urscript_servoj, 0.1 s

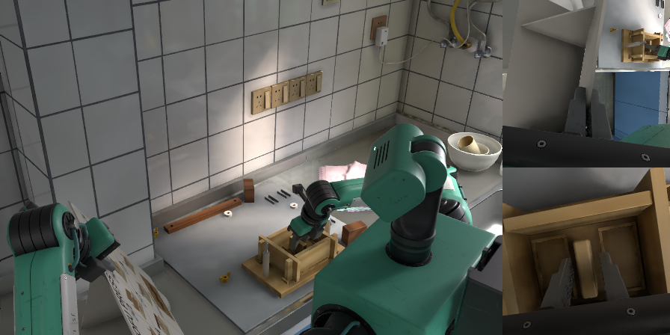R joints 54 66 -63 132 -125 88 72, 487 -302 76, 36 -6 -93, -17 -99 0, 31. L joints 109 82 -69 112 -51 91 28, 441 364 430, 24 -57 -78, -31 -81 50, 3. Torso joints 585. Base. Camera -224 778 1048, 55 -67 -49, -77 -64 1
servoj([0.9383, 1.1505, -1.0926, 2.3065, -2.1771, 1.5313, 1.2494]) # right
rq_move(184) # right
servoj([1.9022, 1.4350, -1.2052, 1.9477, -0.8983, 1.5905, 0.4889]) # left
rq_move(249) # left
set_torso([0.585])
set_base([0.000, 0.000, 0.0000])

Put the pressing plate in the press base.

servoj([0.9408, 1.1517, -1.0902, 2.3106, -2.1730, 1.5350, 1.2509]) # right
servoj([1.9023, 1.4358, -1.2044, 1.9462, -0.8942, 1.5896, 0.4893]) # left
rq_move(254) # left
set_base([0.000, 0.000, -0.0002])
